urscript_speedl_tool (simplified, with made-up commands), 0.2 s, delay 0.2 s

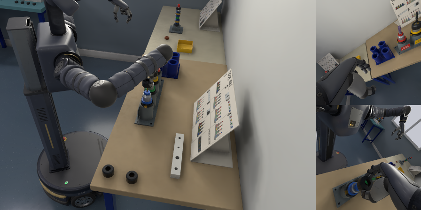R -8 696 1001, 0 100 0, -47 0 88, 42, tips 15 18 124, 24 75 125, 7 76 126, -10 42 56, -22 41 51. L -184 634 1551, 0 100 0, -100 0 -5, 46, tips 15 -16 124, 24 -77 125, 6 -78 125, -10 -40 66, -21 -39 59. Base. Camera 937, 4 65 76, 100 -6 0

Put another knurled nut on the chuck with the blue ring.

right: speedl(in_tool([0.000, -0.001, 0.073, 0.00, 0.00, 0.00]), a=5)
right: rq_move(182)
right: set_thumb([0.000, 0.000, 0.000])
right: set_index([0.000, 0.000, 0.000])
right: set_middle([0.000, 0.000, 0.000])
right: set_ring([0.000, 0.000, 0.000])
right: set_little([0.000, 0.000, 0.000])
left: speedl(in_tool([0.000, 0.000, 0.000, 0.00, 0.00, 0.00]), a=5)
left: rq_move(131)
left: set_thumb([0.000, 0.000, 0.000])
left: set_index([0.000, 0.000, 0.000])
left: set_middle([0.000, 0.000, 0.000])
left: set_ring([0.000, 0.000, 0.000])
left: set_little([0.000, 0.000, 0.000])
set_base([0.000, 0.000, 0.00])
